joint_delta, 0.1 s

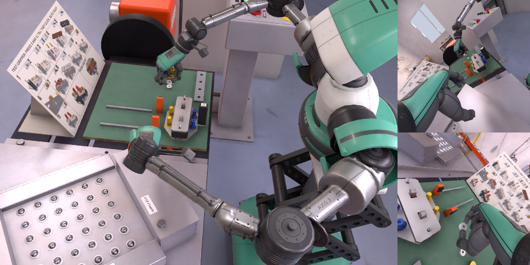R joints 122 72 -120 105 91 -43 6, 550 -287 93, 0 0 -100, 89 45 0, 7, tips 17 31 107, 18 61 108, 6 44 66, -10 41 59, -21 41 54. L joints 100 47 -84 81 130 -67 -61, 560 116 179, 1 -21 -98, -4 98 -21, 67, tips 15 -6 125, 24 -88 126, 6 -88 125, -10 -40 66, -21 -39 59. Torso joints 201. Base. Camera 480 752 951, -4 -68 -73, -100 -2 7

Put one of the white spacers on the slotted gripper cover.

R523468489563435492625496t500502499i501496499m501500501r500501500l500500500 L503501501502500499502501t500500500i500500500m500500500r500500500l500500499 T498 B500500500
